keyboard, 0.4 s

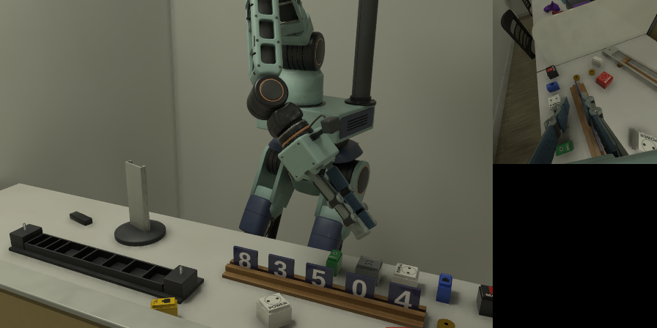R 203 361 753, 59 72 -37, -52 -1 -85, 28. Base. Camera 515, 0 32 95, 100 0 0

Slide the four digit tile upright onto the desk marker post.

> d47 f46 s39 i3 q5 j6
